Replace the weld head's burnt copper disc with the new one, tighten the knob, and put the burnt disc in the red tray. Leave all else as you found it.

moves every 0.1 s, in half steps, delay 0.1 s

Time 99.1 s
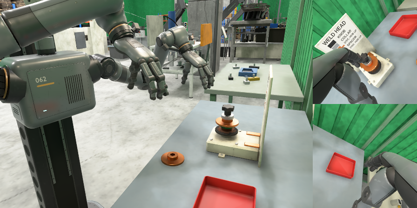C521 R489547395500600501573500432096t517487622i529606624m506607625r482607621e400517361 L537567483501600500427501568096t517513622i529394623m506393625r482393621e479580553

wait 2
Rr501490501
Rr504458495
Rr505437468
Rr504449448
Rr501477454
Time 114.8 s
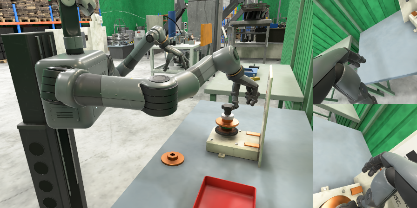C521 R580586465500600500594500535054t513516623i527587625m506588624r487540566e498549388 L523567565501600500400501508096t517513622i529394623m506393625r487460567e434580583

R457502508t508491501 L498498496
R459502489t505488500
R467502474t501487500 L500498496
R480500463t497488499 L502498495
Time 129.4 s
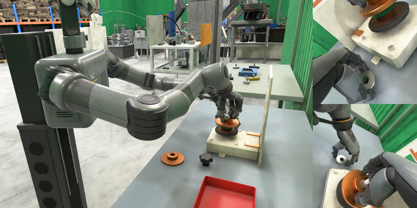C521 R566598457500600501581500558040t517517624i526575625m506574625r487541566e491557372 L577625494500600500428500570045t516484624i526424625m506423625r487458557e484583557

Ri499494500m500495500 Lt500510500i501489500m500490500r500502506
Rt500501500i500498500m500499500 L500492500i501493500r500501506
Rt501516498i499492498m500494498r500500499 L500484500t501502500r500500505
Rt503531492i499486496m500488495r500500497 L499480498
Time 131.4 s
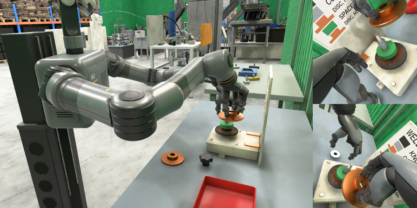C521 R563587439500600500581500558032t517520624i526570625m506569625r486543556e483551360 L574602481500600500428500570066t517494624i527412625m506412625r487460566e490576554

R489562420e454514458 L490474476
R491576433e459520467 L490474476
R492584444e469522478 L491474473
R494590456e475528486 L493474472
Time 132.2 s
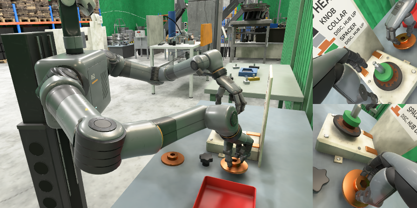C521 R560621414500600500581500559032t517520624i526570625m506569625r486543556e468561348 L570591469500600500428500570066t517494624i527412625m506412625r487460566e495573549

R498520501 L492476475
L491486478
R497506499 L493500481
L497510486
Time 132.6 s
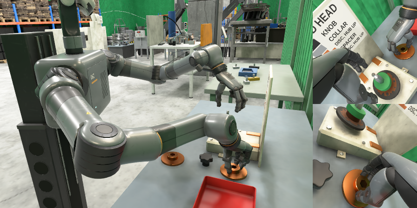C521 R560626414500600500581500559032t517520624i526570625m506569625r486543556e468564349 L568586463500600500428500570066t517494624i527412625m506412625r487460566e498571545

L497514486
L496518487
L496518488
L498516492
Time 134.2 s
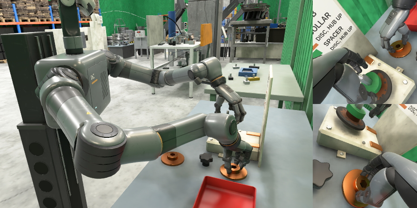C521 R560626414500600500581500559035t517519624i526571625m506570625r486543556e468564349 L567599459500600500428500570058t517491624i527416625m506416625r487460566e496576544

Rt500499500i500502500m500501500 L499520498t500496500i500504500m500505500
Rt500498500i500502500m500502500 L498514501t500496500i500504500m500505500
Rt500495499i500505499m500505499r500499502 Lt500496500i500505500m500505500
R500498500t500492499i501509499m500511499r500499505 Lt500496500i500505500m500505500
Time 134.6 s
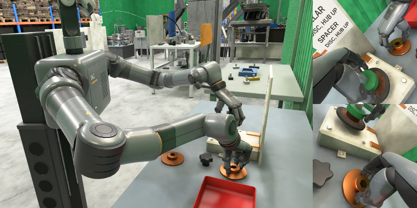C521 R559626414500600500581500559039t516517624i526574625m506572625r486543556e468564348 L567603459500600500428500570050t517487624i527420625m506421625r487460566e495578544

R500490500t500493500r500499505 Lt500501500i500505500m500502500
R501480502t500497500r500499505 Li499506500m500500499
R501476502r500499505 Lt500494499i500503499m500504499
R501474502r500499505 Lt501477496i499509498m500511497r500500498
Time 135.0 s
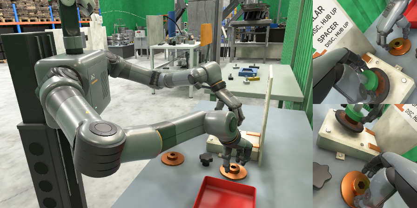C521 R560622414500600500581500559055t516510623i527582624m506582624r487541563e468562348 L567602459500600500428500570047t517487624i526425625m506424624r487460566e495578544

R502470508 Lt503463491i499515496m500517495r500500497
R504468513 L500496500t503460488i499518495m500518494
R507464519 L500480500t504460488i498520495m500520494r500500497
R506462521 L501462502r500500497
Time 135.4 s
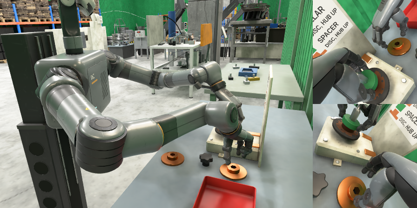C521 R561615416500600500581500559055t516510623i527582624m506583624r487540567e470560349 L567601459500600500428500570043t516484623i526425624m506425624r487460563e496577544

R508464525 L501450502
R510466529 L500442500m500520493r500500497
R512468532 L501442502
R512472534 L502442504
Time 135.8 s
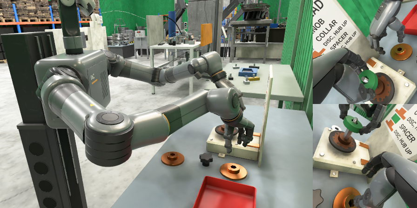C521 R563608422500600500581500559055t516510623i527582624m506583624r487541567e474558352 L567589459500600500428500570043t516484624i526425624m506425624r487460559e498572544

R512472537 L508444516r500499498
R512472537e524488522 L515450535
R512472537 L524470562
R510472538 L531490585r500499499
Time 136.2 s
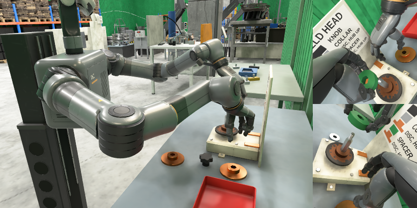C521 R566601430500600500581500559055t516510623i527582624m506583624r487541567e479556357 L570579467500600500428500570043t516484624i526425624m506425624r487459557e499567546

R510472538 L536502594
R510472538 L536500591
R505472538 L536500590
R502472539 L536500590
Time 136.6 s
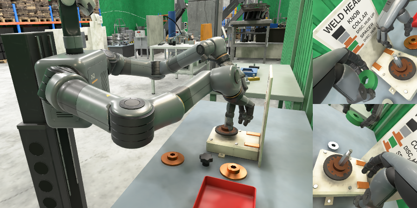C521 R568596438500600500581500559055t516510623i527582624m506583624r487541567e483555361 L578579485500600500428500570043t516484624i526425624m506425624r487458557e496566552

R502472539 L533500589
R501474538 L532500582
R497478539 L526500565
R493484539 L517498543
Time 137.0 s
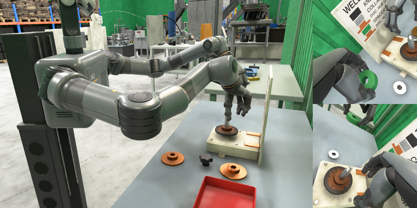C521 R569590448500600500581500558055t516510623i527582624m506583624r487541567e488553367 L586579505500600500428500570043t516484624i526425624m506425624r487458557e494564556

R488488539 L509498522502500499500
R487490538
R488498530
R491512522
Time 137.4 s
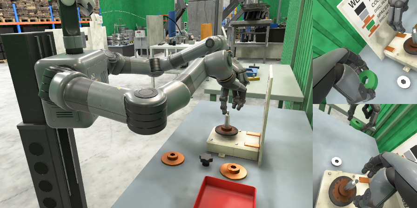C521 R566588456500600500581500558055t516510623i527582624m506583624r487541567e491553372 L587579508500600500428500570043t516484624i526425624m506425624r487458557e494563557

R495526512e502504504
R500536504
R501536502
R498536501
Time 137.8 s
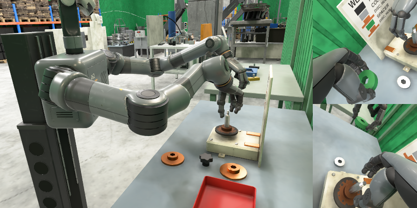C521 R566594457500600500581500558055t516510623i527582624m506583624r487541567e491554372 L587579508500600500428500570043t516484624i526425624m506425624r487458557e494563557

R498530501
R500524500 Lt506461487r500499499
R500520500
R500520500
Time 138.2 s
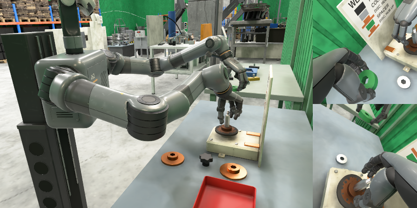C521 R566600457500600500581500558055t516510623i527582624m506583624r487541567e491558372 L587579508500600500428500570042t517484623i526425624m506425624r486457556e494563557

R499512498
R499504498
hold
hold
R500506500t500504500i500497500m500498500
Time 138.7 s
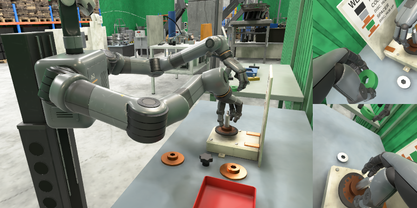C521 R566603457500600500581500558055t516510623i527582624m506583624r487541567e490559372 L587579508500600500428500570042t518484623i526425624m506425624r486457556e494563557

R500516500t500506500i499495500m500495500
R498524501i499495500 Lt503461488
R498524501t500504500i500495500m500495500
R500520500t500504500i500496500m500495500
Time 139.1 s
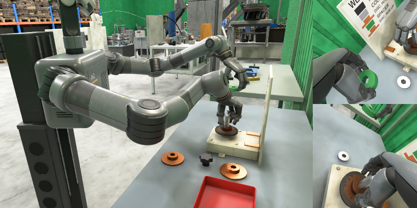C521 R566606458500600500581500559045t516516623i526577624m506578624r487541567e490561372 L587579508500600500428500570042t518484624i526425624m506425624r486457556e494563557

R500514500i500496500m500495500
Rt500503500i500496500m500495500
Rt501498500i500496500m500495500
Ri500496500m500495500
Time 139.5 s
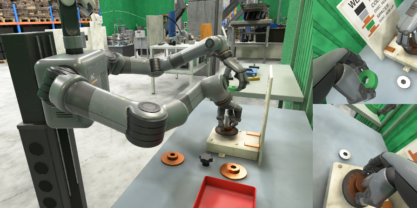C521 R566608458500600500581500558038t516518623i526573624m506573624r487541567e490562373 L587579508500600500428500570042t518484624i526425624m506425624r486457556e494563557

Rt501506500i500498500m500498500
R499502498t502521496i499492498m500492497r500500498
Rt503535490i499485496m500486494r500500497
Rt504537488i499482495m500483493
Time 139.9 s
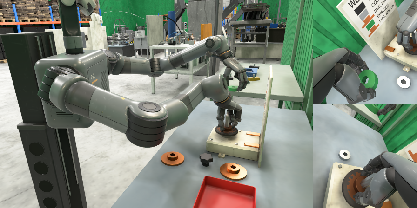C521 R566608458500600500581500559035t517519623i526571624m506570625r487541566e490562373 L587579508500600500428500570042t518484624i526425624m506425624r486457556e494563557

Rt504537487i498480494m500481492r500500497
Rr500500497
R500498500t505537487
R500482500m500481493r500500497
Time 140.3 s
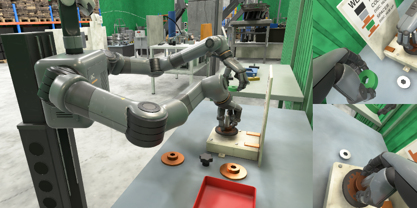C521 R566608457500600500581500559032t516521623i526571624m506570624r487541562e490562373 L587579508500600500428500570042t518484624i526425624m506425624r486457556e494563557

R500460500t505534489i498481495m500482494
R500440500t505535488m500482493r500501497
R498428501t505538486i498480494
R498426501r500501498e507462501
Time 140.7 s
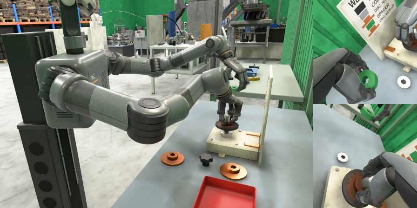C521 R566601457500600500581500558033t516520623i526570625m506569625r487541559e490559372 L587579508500600500428500570042t518484624i526425624m506425624r486457556e494563557

R498430501r500501498e504466498
R497434499e505468502
R496440493e500472496
R489458465500504500500e488484475
